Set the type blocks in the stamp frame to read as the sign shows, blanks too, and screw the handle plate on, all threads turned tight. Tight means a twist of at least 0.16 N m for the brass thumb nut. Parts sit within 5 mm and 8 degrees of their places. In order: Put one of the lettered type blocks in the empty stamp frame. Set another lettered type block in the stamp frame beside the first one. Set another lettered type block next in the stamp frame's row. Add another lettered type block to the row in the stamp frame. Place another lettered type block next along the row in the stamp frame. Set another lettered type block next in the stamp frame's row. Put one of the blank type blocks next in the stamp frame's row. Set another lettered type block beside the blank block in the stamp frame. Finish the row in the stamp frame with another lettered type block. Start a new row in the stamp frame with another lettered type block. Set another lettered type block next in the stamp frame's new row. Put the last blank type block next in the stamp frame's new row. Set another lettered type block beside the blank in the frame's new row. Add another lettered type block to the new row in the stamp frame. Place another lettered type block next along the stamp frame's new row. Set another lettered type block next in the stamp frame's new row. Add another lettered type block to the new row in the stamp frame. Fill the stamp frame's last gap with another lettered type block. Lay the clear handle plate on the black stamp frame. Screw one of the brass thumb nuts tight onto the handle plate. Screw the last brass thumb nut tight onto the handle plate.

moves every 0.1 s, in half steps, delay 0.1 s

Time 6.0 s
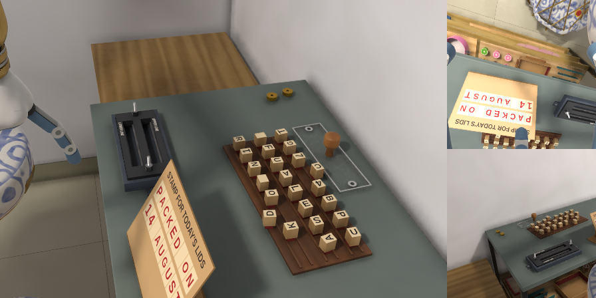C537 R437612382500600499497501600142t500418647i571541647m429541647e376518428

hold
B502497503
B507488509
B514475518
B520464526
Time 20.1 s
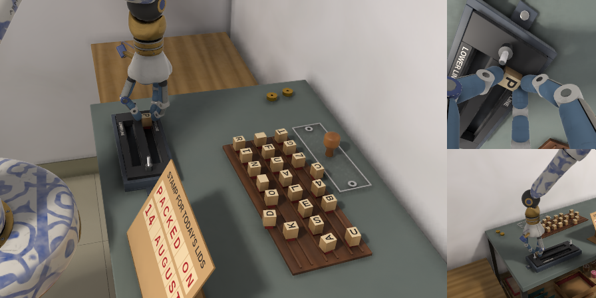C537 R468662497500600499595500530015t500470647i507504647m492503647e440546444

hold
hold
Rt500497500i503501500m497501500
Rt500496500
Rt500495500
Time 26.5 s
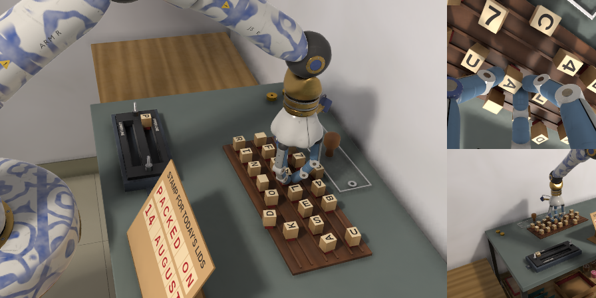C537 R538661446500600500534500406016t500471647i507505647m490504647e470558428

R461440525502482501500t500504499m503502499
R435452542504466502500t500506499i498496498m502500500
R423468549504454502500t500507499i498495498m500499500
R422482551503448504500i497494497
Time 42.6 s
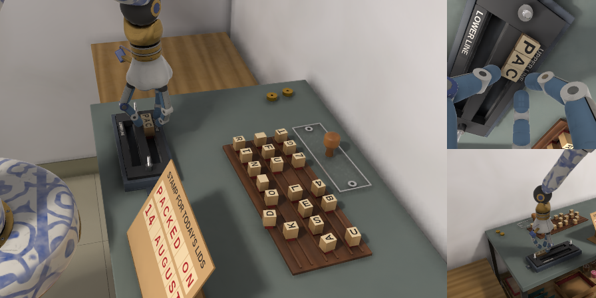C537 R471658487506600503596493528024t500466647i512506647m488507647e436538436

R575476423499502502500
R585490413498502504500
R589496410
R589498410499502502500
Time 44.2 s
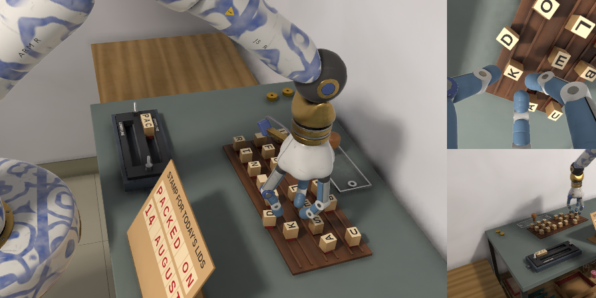C537 R539655416500600500597500524024t500466647i512506647m488507647e472548403

hold
hold
hold
R500500500
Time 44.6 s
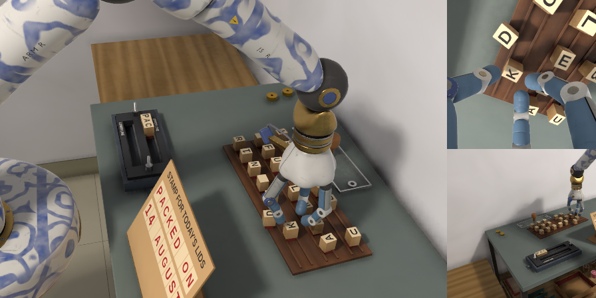C537 R539658415500600500597500524024t500466647i512506647m488507647e473549403

hold
R500504500
R502514501
R502518501500502500500
R500518500
R498514499
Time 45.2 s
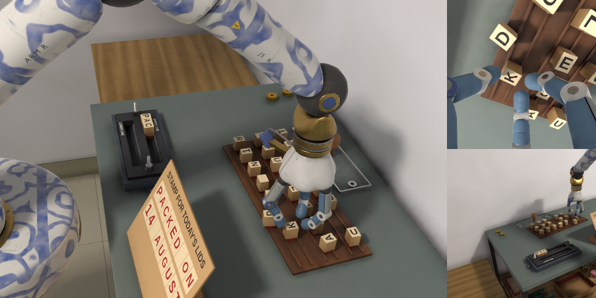C537 R539660416500600500597500524024t500466647i512506647m488507647e474550404

R498510499
R500506500
hold
hold
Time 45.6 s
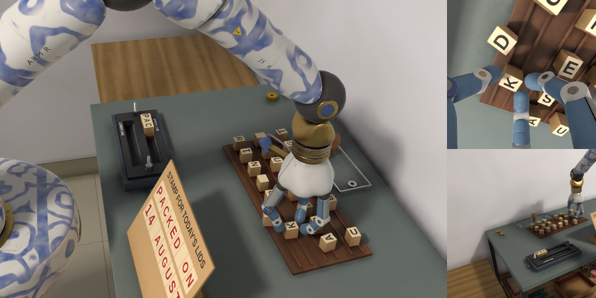C537 R539663415500600500597500523024t500466647i512506647m488507647e475551404

hold
Rt500505500i497499500m503499500
hold
Rm503498500
Rt500502500i497498500
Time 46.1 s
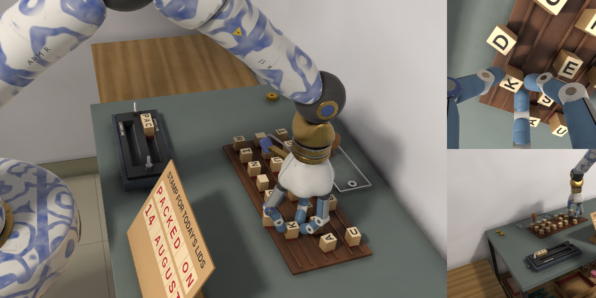C537 R539663416500600500597500523019t500470647i510506647m490506647e475552404

Rt500503500
Rt500505500i498497500m502497499
Rt500506499i497497499m503497498
Rt500507498i497495498m503496498
Rt500506498i496495497
Rt500505498m503495498
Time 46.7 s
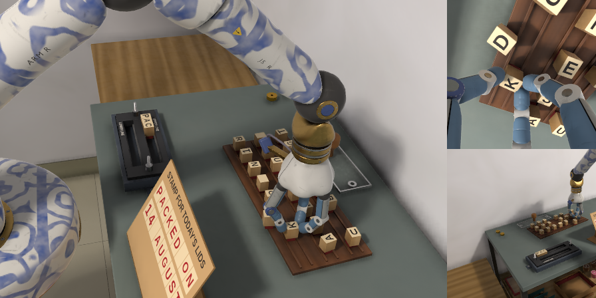C537 R539663416500600500597500524016t500471647i508505648m492505647e475551404

Rt500504498i497494497
hold
R500498500
R500490500
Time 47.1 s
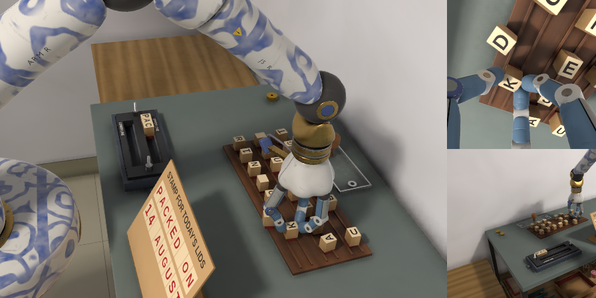C537 R539663416500600500597500523015t500470647i508504647m492504646e475552404

R498476499
R495454502
R487440509500494500500
R465442530501472503500
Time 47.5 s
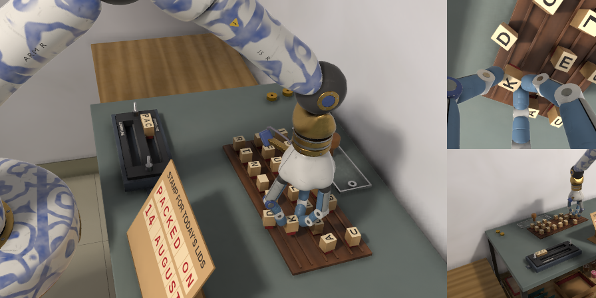C537 R539657416501600500597500523015t500470647i508504647m492504646e472548403

R445454549500450504500
R441472551498436504500
R444486550498430504500
R446494547498428504500
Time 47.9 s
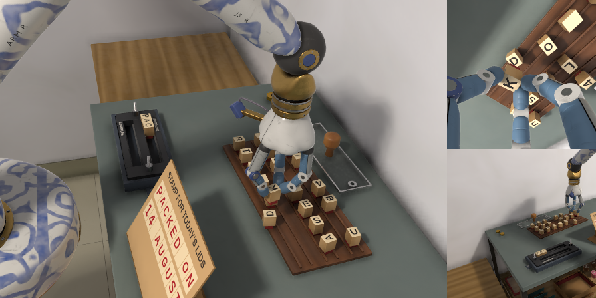C537 R529647424499600499584501554015t500470647i508504647m492504646e464540404

R446496547497426501500
R446498547497428501500
R446500547496428503500
R446500547496428503500
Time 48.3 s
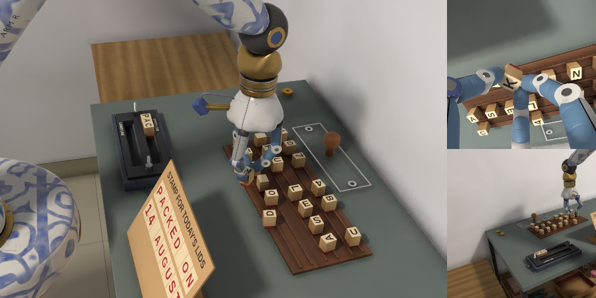C537 R517646435499600496542504591015t500470647i508504647m492504646e459536405

R446500547497428501500
R446500547497428501500
R446500547497428501500
R444498546497428501500
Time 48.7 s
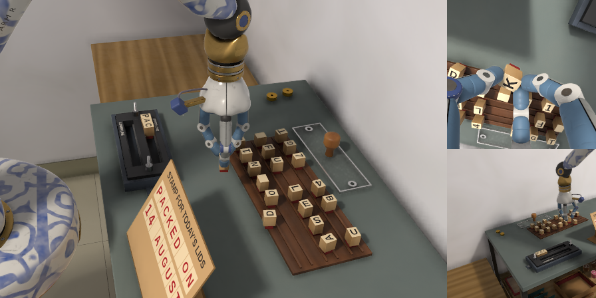C537 R505647446502600493488507599015t500470647i508504647m492504646e455534408

R444498546498428499500
R446500547498428499500
R446500547498428499500
R447500545498430499500
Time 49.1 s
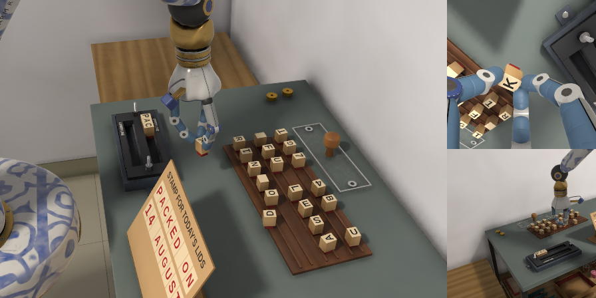C537 R493647456506600493437509577015t500470647i508504647m492504646e451532410

R444500546501428498500
R444500546501428498500
R447500545499428497500
R447504545500428496500
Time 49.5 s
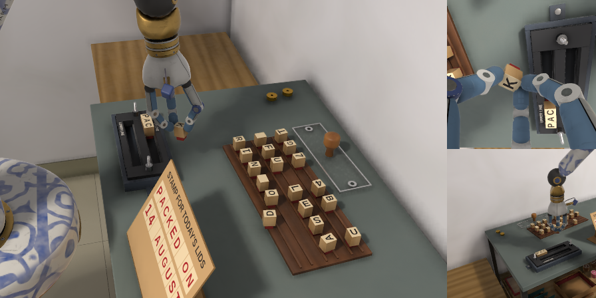C537 R481647467511599497406511532015t500470647i508504647m492504646e449532412

R444510546502430496500
R447528545501446498500
R453542541500464500500
R472542524502482501500
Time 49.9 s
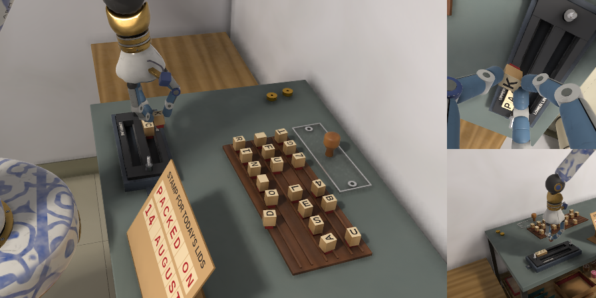C537 R469650477514599503403514482015t500470647i508504647m492504646e448533417

R490534506
R500518500
hold
hold
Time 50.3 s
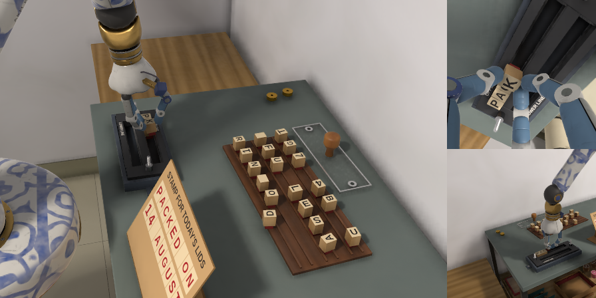C537 R465657481513599504404514474015t500470647i508504647m492504646e451537422

hold
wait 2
R498504499
R498508499500498500500
R497510501
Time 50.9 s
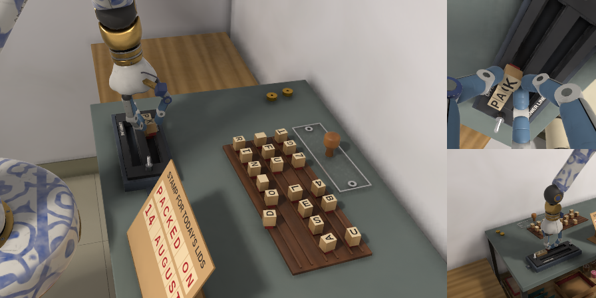C537 R465657481513599504404514475015t500470647i508504647m492504646e451537422

R497510501
R497508501
R499506502
R499504502
